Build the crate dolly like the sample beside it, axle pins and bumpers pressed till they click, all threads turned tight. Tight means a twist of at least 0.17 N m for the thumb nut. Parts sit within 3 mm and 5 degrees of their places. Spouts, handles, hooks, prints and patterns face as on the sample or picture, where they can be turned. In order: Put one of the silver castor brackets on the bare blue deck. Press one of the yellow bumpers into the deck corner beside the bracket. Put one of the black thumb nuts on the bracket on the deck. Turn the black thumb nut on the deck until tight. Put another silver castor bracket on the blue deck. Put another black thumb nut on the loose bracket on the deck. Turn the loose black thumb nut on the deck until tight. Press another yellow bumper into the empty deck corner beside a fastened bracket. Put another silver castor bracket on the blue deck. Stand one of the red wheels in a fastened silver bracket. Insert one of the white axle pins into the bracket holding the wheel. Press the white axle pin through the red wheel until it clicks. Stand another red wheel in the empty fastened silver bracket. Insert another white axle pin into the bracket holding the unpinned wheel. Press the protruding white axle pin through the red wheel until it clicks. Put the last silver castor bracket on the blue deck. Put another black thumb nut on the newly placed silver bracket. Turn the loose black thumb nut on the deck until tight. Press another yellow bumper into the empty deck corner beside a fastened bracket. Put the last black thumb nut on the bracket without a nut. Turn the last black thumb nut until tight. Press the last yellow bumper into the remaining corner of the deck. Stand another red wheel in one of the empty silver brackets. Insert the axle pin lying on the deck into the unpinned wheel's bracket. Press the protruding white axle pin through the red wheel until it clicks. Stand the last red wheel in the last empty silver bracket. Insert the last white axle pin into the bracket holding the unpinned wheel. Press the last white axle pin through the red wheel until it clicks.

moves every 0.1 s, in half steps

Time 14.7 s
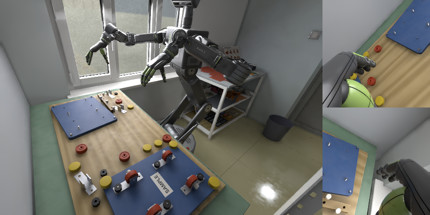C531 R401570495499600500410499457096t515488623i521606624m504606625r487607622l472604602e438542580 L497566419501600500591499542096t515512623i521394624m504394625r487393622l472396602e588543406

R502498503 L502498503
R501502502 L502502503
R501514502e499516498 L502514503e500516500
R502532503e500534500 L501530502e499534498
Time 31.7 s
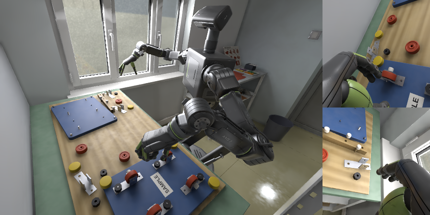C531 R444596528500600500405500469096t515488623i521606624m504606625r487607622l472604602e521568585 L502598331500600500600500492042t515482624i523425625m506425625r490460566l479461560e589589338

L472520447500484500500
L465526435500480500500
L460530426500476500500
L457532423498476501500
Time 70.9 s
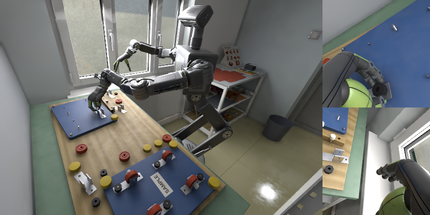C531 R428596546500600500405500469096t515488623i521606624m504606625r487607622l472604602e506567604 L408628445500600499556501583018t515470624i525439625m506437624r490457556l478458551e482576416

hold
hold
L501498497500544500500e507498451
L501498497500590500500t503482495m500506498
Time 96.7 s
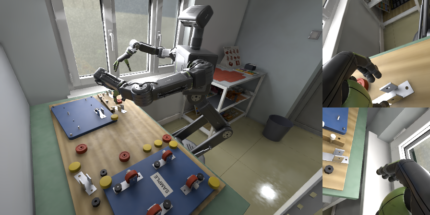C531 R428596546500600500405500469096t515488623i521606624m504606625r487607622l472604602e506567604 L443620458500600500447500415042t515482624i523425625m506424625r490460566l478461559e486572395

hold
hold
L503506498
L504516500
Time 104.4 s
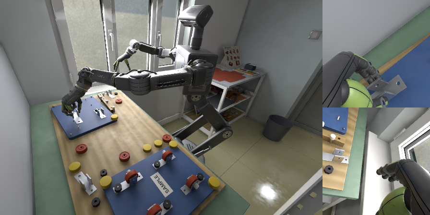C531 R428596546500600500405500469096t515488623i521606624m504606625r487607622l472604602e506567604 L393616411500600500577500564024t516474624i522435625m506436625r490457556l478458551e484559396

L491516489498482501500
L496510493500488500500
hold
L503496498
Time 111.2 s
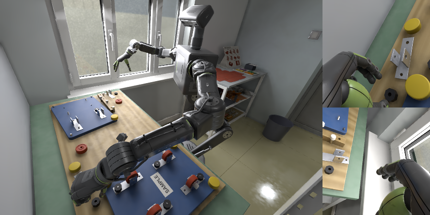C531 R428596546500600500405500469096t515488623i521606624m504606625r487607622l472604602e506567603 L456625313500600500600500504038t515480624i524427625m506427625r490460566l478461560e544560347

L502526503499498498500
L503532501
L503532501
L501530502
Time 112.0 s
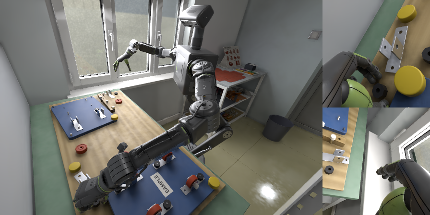C531 R428596546500600500405500469096t515488623i521606624m504606625r487607622l472604602e506567603 L456635314501600500600499505038t515480624i523427625m506427625r490460566l478461560e542564348

L503496501
Lt500495500i500504500m500504500
hold
Li500504500m500504500
Lt500496500i500504500m500504500
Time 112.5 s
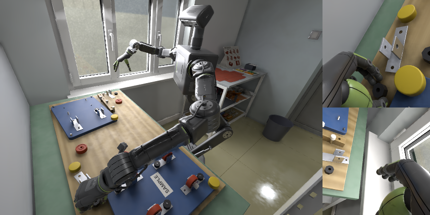C531 R428596546500600500405500469096t515488623i521606624m504606625r487607622l472604602e506567603 L456635313501600500600499505029t515475624i523431625m506432625r490460566l478461560e542564348

Li500504500m500504500
Lt500497500i500504500m500504500
Lt500496500i500504500m500504500
Li500504500m500502500
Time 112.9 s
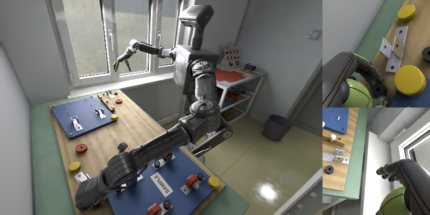C531 R428596546500600500405500469096t515488623i521606624m504606625r487607622l472604602e506567603 L456635313501600500600499505022t515472624i524436625m506435625r490460566l478461560e542564348

Lt500501500i500505500m500499500
Lt500496499i500502499m500502499
L501498502t501487497i499504499m500506498r500500498l501500498
Lt502483496i499505498m500507498r500500497l501500497
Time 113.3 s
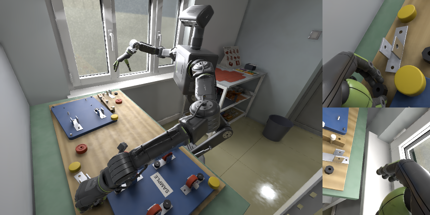C531 R428596546500600500405500469096t515488623i521606624m504606625r487607622l472604602e506567603 L456635313501600499600499505020t515471624i524437625m506436625r490460565l479461559e542564348

Lt501488497i499505499m500505499r500500497
Lt501487496i499506498m500506498r500500497l501500497
Lm500507497r500500497
Lt501487496i499507498r500500497l500500498
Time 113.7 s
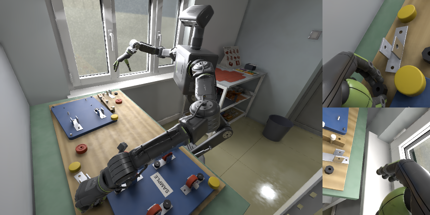C531 R428596546500600500405500469096t515488623i521606624m504606625r487607622l472604602e506567603 L456635313501600499600499505019t515470624i524437625m506436625r490460561l479461556e542564348

Lt501486496r500500497l500500498
R499500494t500511501i500489501m500488500r500488500l500491504 L501492502i499507498l500500498
R492504479497502499500 L501482502t501485496r500499497l500499498
R483508464493502500500t500513501i500487500m500488500r500489500l500493503 L499468503500498500500t501485495m500507497l500499498
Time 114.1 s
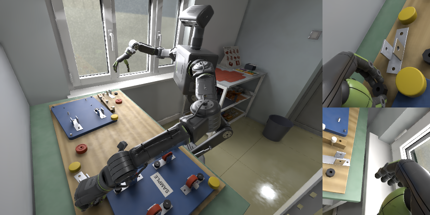C531 R427597543500600499405500470082t515498624i521595625m504595625r488596622l472596606e504568602 L456633314501600499600499505019t515470624i524437625m506436625r490460558l479460553e542563348

R475510447490502499500t500512500i500489500m500488500r500488500l501492503 L497456507m500508497
R468512433489504497500t500512500i500488500m500488500r500488500l501481503 L492446517500494500500t501484495i498508497r500499499l500499499
R461516421486504497500t500512500i500488500m500488500r500489500l500481502 L484438528500490500500l500499499
R458518413486504497500t500511500i500488500m500488500r500488500l500486500 L474440542500484500500r499499499
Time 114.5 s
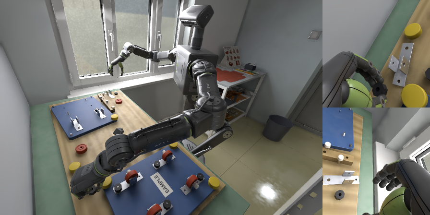C531 R419600527503599489404500472053t515513625i521580625m504581625r488582622l472577609e494575593 L453622318501600499599499511019t515470624i523437625m506436625r490459557l478459551e545560347

R459518410485504498500t500510500i500488500m500488500r500488500l500495500 L464448557500478500500t501482494i499509497m499509496r499499499l500499499
R459518410485506498500t500509500i500490500m500489500r500488500l500495500 L458462570500472500500r499498499
R457520411485506498500t500509500i500495500m500495500r500494500l500496500 L452474579501470502500
R457518411485506498500t500503500i500497500m500496500r500496500 L447484586501468502500m500509497e458494507
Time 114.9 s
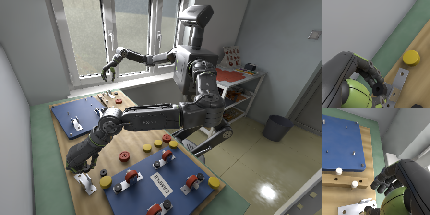C531 R410605506505597478403499476030t515524625i521569625m504569625r488569622l472571609e482582578 L443615333501600500595499531018t515470624i524437625m506437625r490457556l478458551e543557347

R457518411485504498500t500504500 L446492587500466500500e445496513
R457520411486504499500t500505498i500496499m500497499 L444496588500466500500e436498518
R457518411486506499500t500501500i500499500m500499500 L446498587500464500500
R459518410485506498500t500500501 L446496587500464500500
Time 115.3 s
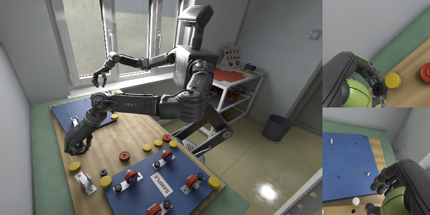C531 R400609486506594467402499480025t515527624i521566625m504567625r488568622l472570609e474585561 L431615352501600499584499554018t515470624i524437625m506436625r490457556l478458551e529557351

R460518412485506498500t500499500m500501500 L445496590500466500500
R458518413485506498500i500501500 L445498590500466500500
R458518413485504498500 L447498589500466500500e407498559
R462518418486504499500e484488413 L446498587500466500500
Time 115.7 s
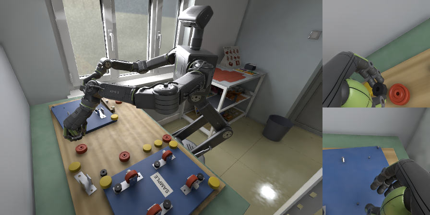C531 R391613465508590457402500483026t515527624i521567625m504567625r488568622l472570609e469586542 L419615370502600499567499574018t515470624i524437625m506436625r490457556l478458551e510558361

R466514429488506500500t500499501e490480422 L446496587500466500500
R473508444490506499500 L448500588500466500500
R479508459493504500500 L451512584498468501500
R487504475494502501500 L454518575498472501500
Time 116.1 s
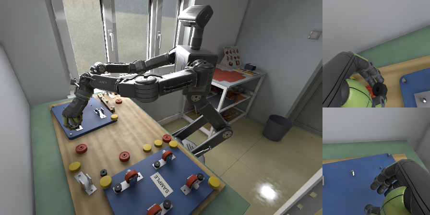C531 R385616453507587451401500486027t515526625i521567625m504568625r488568622l472570609e468582527 L407617389501600499547500588018t515470624i524437625m506436625r490457556l478458551e492558380

L464522564500476500500
R503498501 L474522549501482502500
L481522535498488501500
L489516521498492501500
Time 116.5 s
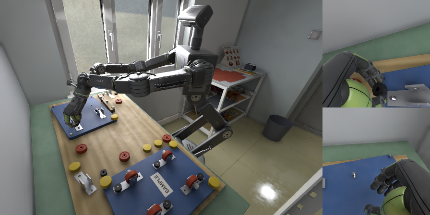C531 R384616452507586450401500486027t515526625i521567625m504568625r488568622l472570609e468582525 L401622398501600499536500593018t515470624i524437625m506436625r490457556l478458551e483562397

hold
hold
hold
hold
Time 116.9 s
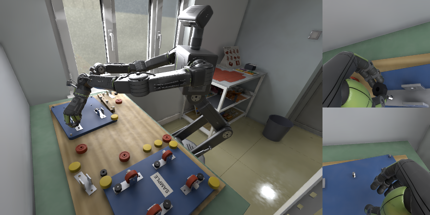C531 R384616452507586450401500486027t515526625i521567625m504568625r488568622l472570609e468582526 L401622398501600499535500594018t515470624i524437625m506436625r490457556l478458551e483563399

hold
R502496503
hold
R504496502 L503498501
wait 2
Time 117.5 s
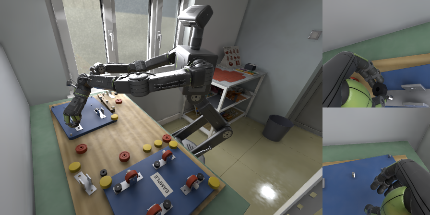C531 R384616453507586450401500486027t515526625i521567625m504568625r488568622l472570609e468582526 L401622398501600499535500594018t515470624i524437625m506436625r490457556l478458551e483563399

R503508501 L504502507
R503522501 L506506513499500498500
R503536501 L507510515
R504542502 L506510510
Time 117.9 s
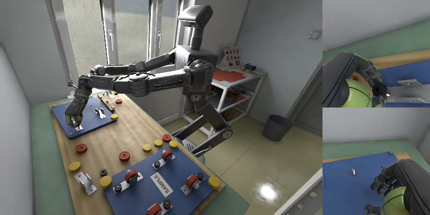C531 R384621453507586450401500486027t515526625i521567625m504568625r488568622l472570609e468583525 L401624400502600499535500594018t515470624i524437625m506436625r490457556l478458551e482564401

R504540502 L505510504
R503534501 L504508502
R503524501 L503508501
R506522501 L503510501
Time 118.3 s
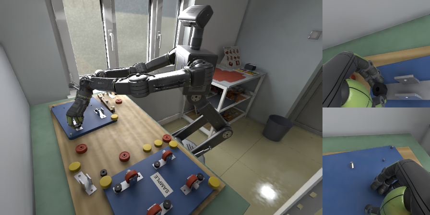C531 R384627453506586450401499486027t515526625i521567625m504568625r488566621l472570609e469585523 L402627401502600499535501594018t515470624i524437625m506436625r490457556l478458551e482565401

R506526501r499502501 L503510501501500502500
R507530500r499503502 L500508500502500503500
Rr499504503 L500504500
Lt502483495i498509497m500510496
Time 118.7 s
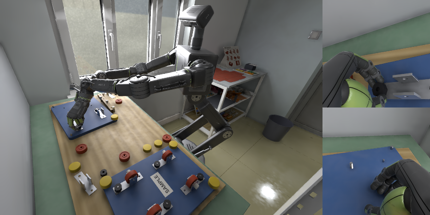C531 R383627452505587450401497486027t515526625i521567625m504568625r488564619l472570609e470585522 L402629401500600500535500594018t515470624i524437625m506436625r490457556l478458551e483567401

Rr498506503
Rr498507504
hold
Rr497508504
Rr497509505 L500498500500522500500
Rr497510505 L500498500500564500500
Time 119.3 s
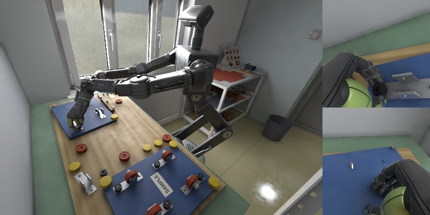C531 R383627452504587450401497486027t515526625i521567625m504568625r488564619l472570609e470585522 L402629401500600499541500591018t516470624i524437625m506437625r490457556l478458551e484567398

L502498499502594499500t502484495i498508497m500509496e543488401
Rr497512505 L502498499502604499500
Rr497513505 L501498502500602500500t500491498i499505499m500505498
Rr497513506 L501498502501590502500t499499500i500501500m500501500e532496450
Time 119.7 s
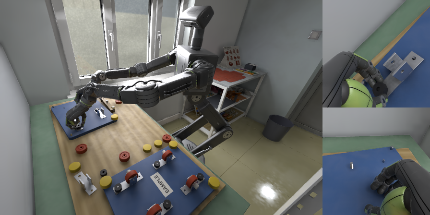C531 R384627452504587450401497486027t515526625i521567625m504568625r487564620l472570609e469585522 L402629401501600499591499541019t517470624i523436625m506437625r490457556l478458551e493565380

Rr497514506 L501498502501580502500t499500500i501500500m500499500
Rr497515506 L499498503500558500500t499502500i500499500m500498500
Rr497516505 L498500501500528500500t499504500i500497500m500497500
Rr497517505 L497498502
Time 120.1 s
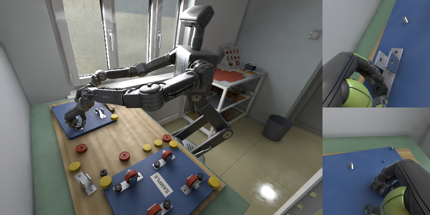C531 R384627452504587451401497486027t515526625i521567625m504568625r487564621l472570609e469585522 L402629401501600499600499499024t516472624i524434625m506433625r490457556l478458551e496565376

R509532504r497518505 L496500500
L496500500502480499500t499501500m500499500r500501504l500502503e493488507
Rr497519504 L497500499502450499500i500499500l500501503
L498498501500430500500r500502507l501502506
